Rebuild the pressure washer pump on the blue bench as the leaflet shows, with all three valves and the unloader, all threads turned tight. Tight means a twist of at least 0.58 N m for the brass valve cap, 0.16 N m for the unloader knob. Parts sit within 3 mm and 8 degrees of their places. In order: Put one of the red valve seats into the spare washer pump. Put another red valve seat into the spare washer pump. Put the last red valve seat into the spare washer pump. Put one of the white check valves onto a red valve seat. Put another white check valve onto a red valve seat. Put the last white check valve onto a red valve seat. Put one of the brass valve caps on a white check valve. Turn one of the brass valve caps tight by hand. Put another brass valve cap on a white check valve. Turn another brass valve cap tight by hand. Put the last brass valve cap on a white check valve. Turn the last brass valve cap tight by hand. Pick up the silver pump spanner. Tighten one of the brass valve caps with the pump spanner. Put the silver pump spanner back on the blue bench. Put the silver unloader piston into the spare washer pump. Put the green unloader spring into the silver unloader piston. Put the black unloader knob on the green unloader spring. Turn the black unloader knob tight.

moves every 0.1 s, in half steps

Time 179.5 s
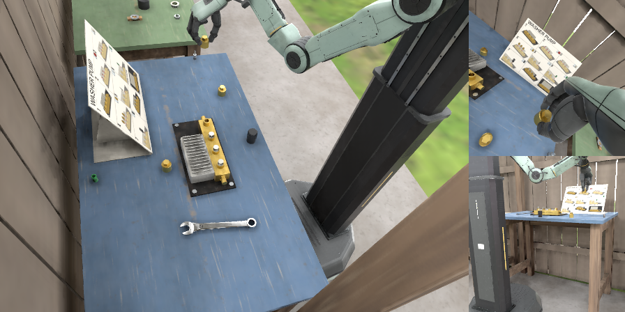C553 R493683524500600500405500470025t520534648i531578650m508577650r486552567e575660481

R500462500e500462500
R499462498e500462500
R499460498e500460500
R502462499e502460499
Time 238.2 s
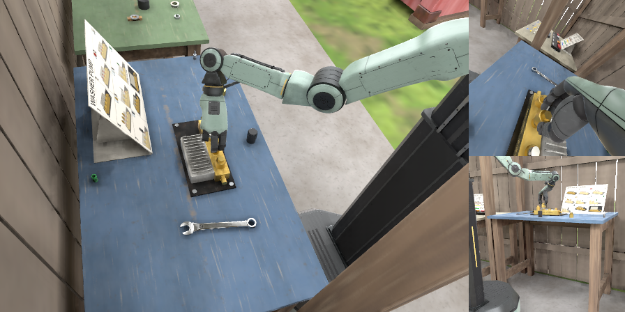C553 R509712425501600500505500400025t519533648i530578650m508578650r487551568e580642420

R500522500
R502516499
R502510499
hold
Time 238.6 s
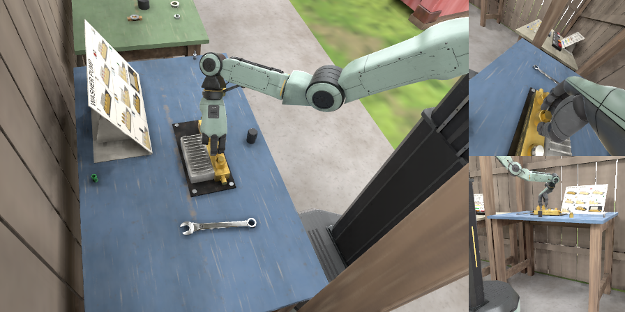C553 R509716425501600500505500400025t519533648i530578650m508578650r487551568e579642420

hold
R499500498500532500500
R499500498500564500500
R502500499498576501500
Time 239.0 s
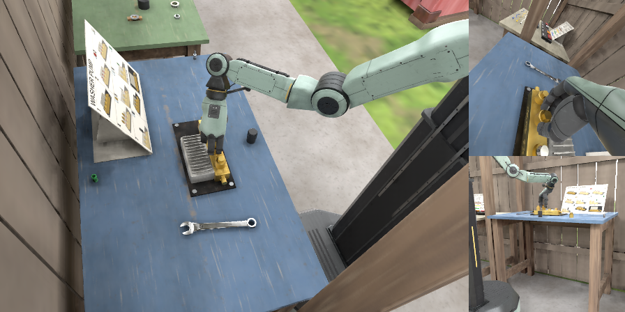C553 R509716425501600500481501402025t519533648i531578650m508577650r487551568e586647419

R501500497499580503500
R499500498501582502500
R499500498500582500500
R499500498500578500500
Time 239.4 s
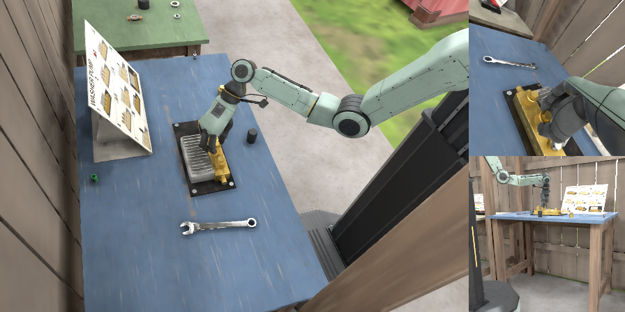C553 R509716425501600500434501425025t518533648i530577650m508577650r487551568e604659411

R500500500501574502500
R500500500501568502500
R499500498501564502500
R500500500501562502500
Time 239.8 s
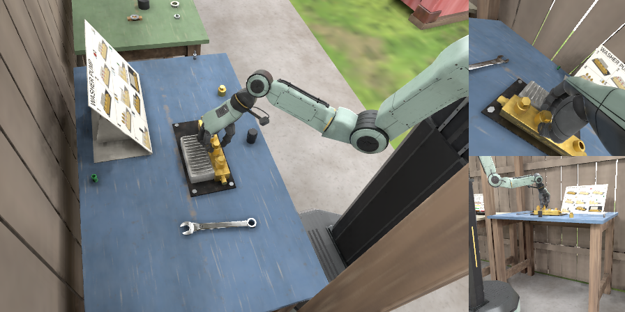C553 R509716425501600499403501476025t518533648i530577650m508577650r487551568e616664403

R500500500501560502500
R500500500503558501500
R500500500503556501500
R500500500501554502500t503511498i500495499
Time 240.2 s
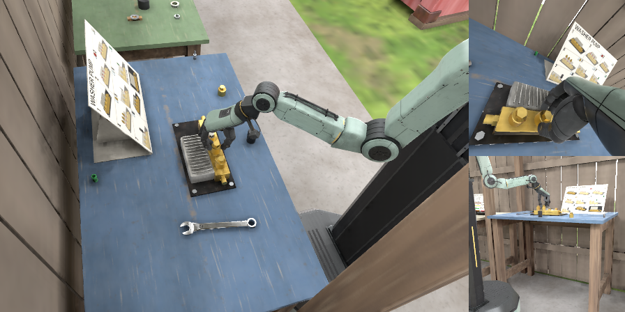C553 R509716425500600499402500520025t518533648i530577650m508578650r487551568e622665398

R500500500500554500500
R500500500502554499500
R499500498502554499500
R499500498500556500500
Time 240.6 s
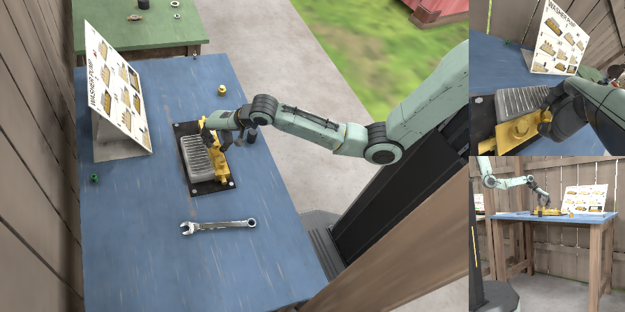C553 R509716425500600499419500558025t519533648i531577650m508578650r487551568e621665396

R500500500500560500500
R500500500502564499500
R497500499502566499500
R497500499499570498500
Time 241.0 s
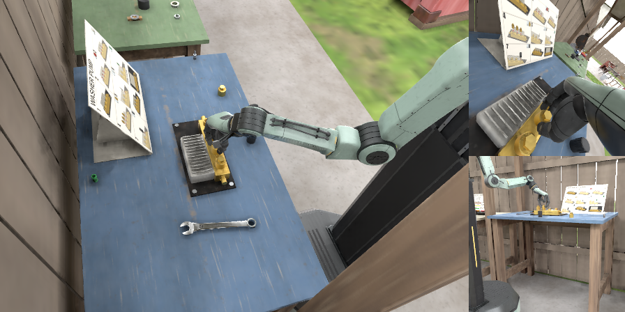C553 R509716425499600500449500586025t519533648i531577650m508577650r487551568e613664394

R500500500499574498500
R500502500499576498500
R498500501499580498500
R500500500501584497500
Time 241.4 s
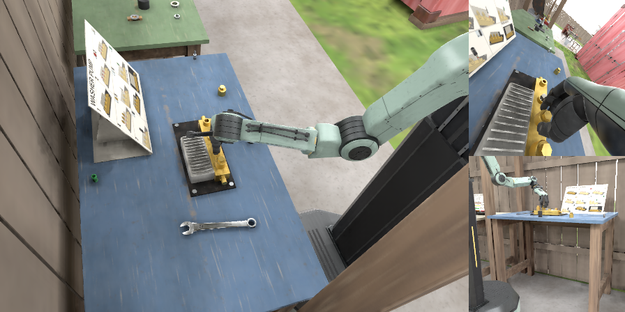C553 R509716425498600500504500600025t519533648i531577650m508577650r487551568e597658393

R500500500501584497500
R498500501499582498500
R500500500497576499500
R500500500497572499500
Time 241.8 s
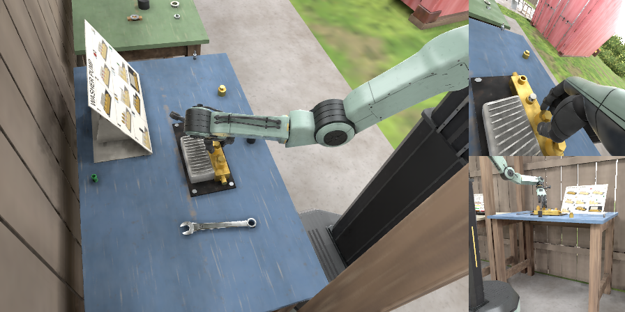C553 R509716425499600501562500579025t519533648i531577650m508577650r487551568e578646395

R500500500496568497500t502510498m499495499
R500500500496544497500t501505499i500498499m500498499
Rt499500500i500501500m501500500
R499500498499498498500t500499500m501501500
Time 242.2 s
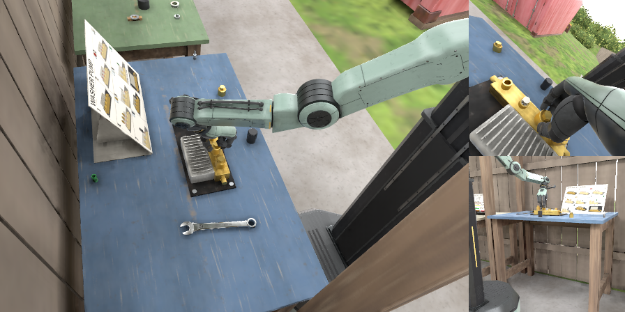C553 R509716425500600501587500549026t519533649i532578650m508578650r487551568e567636398

R499500498500490500500t500499500i500501500m500501500
R499500498498472501500t500499500i500501500
R500502500498450501500t500498500i500502500m500502500
R502502499500436500500t500496500i499506500m500505500r500499502
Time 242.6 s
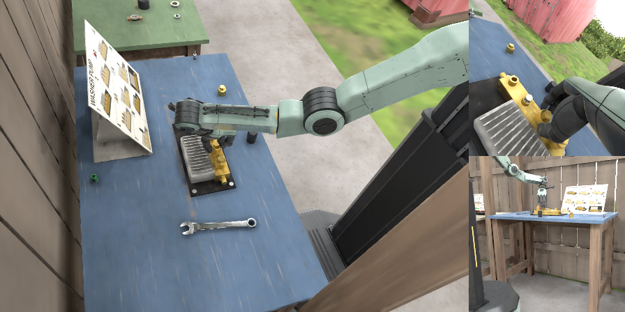C553 R509716424500600500575501566030t519531649i532580650m508580650r487551568e573642396

R502500499502428499500i499505500m500505499r500498506
R499500498501422502500i499503500r500499506
R500502500501420502500t501500500m500501500r500499507
R503502501501418502500r500499506
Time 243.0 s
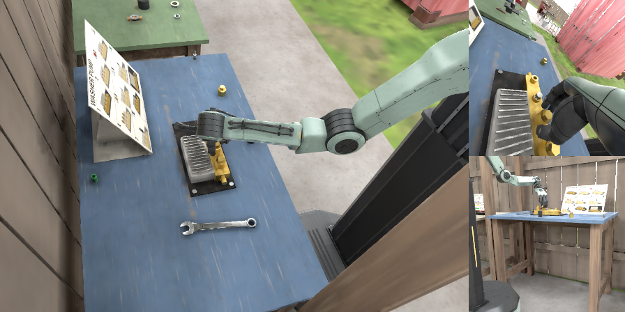C553 R509716424500600500527500596038t519528649i531585650m508585649r487550574e591654393

R500500500501416502500r500499505
R500500500501418502500
R500500500501422502500
R502500499499426503500
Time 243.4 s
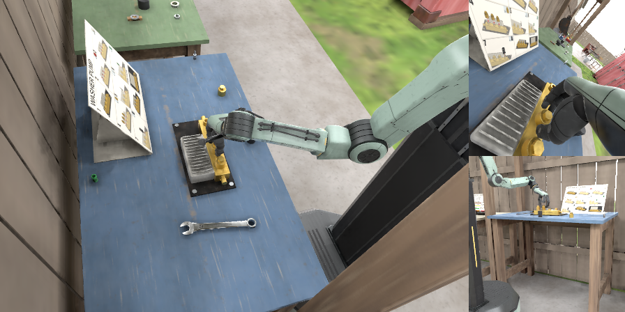C553 R509716424501600500466500594037t520528649i531585650m508585650r487549579e609662394

R500500500499432503500
R501500502499436503500
R500500500499438503500
R500500500499442503500
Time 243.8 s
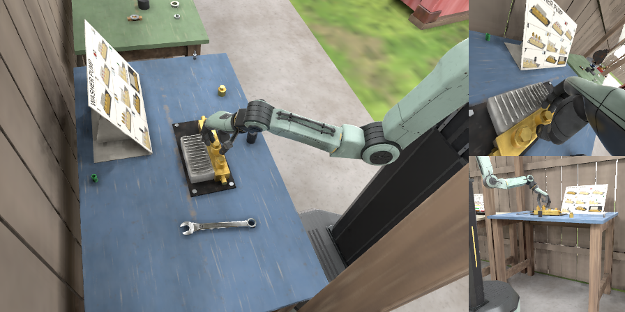C553 R509716424500600500425500566037t520528649i531585650m508585650r487549579e620665395

R500502500498444501500
R498500501498444501500
R498500501499444503500
R500500500499444503500
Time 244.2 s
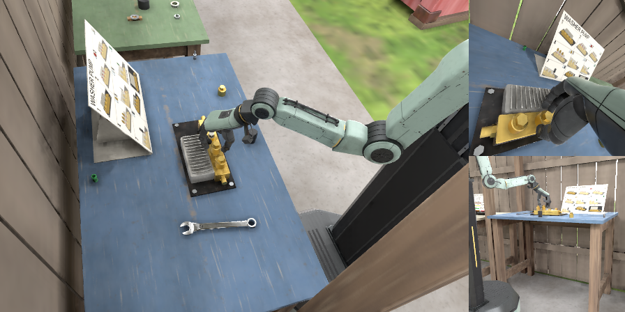C553 R509716424500600500404500529037t520528649i531585650m508585650r487549579e622666397

R501500502500444500500
R500500500500444500500
R498500501497442499500
R500500500497440499500
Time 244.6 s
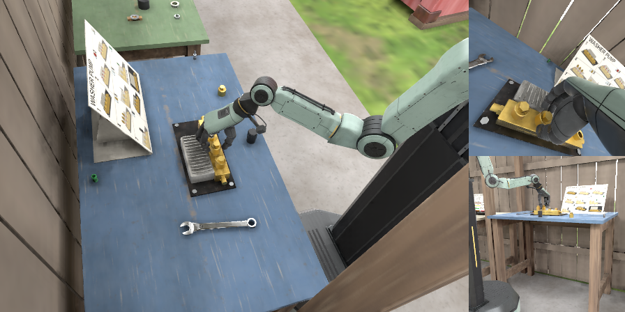C553 R509716424500600500401500485037t520528649i531585650m508585650r487549579e618664401

R498500501498438501500
R501500502500436500500
R501498502499430498500
R498500501499424498500
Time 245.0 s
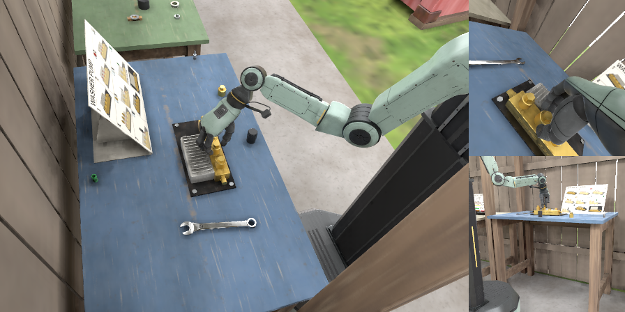C553 R509716424500600500420500439037t520528649i531585650m508585650r487549579e607660409

R498500501499420498500
R500500500499418498500
R500498500499418498500
R500498500501422497500
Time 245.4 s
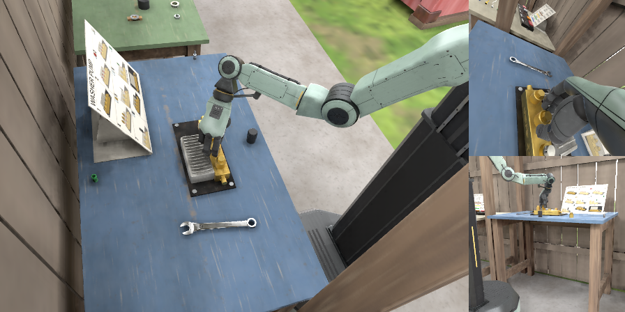C553 R509717424499600500471500404037t520528649i531585650m508585650r487549579e590650417

R500498500501426497500i500499500m500499500
R499498498499450498500t500504500i500495500m500496500
R500498500499484498500t500505500i500495500m500495500
R503498501501504497500i500494500m500495500
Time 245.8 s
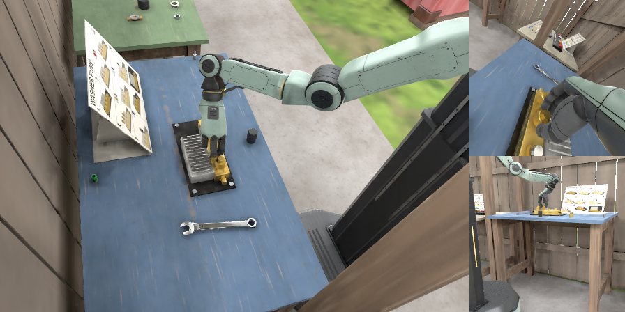C553 R509716424500600500506500400032t520530649i531581650m508581650r487549579e579641420

R502498499501508497500t500499500i500494500m500495500
R502500499500508500500m500495500
R502500499500508500500t501506499i500499499m500499499
R500500500t501511498i499497499m500499499r500500497
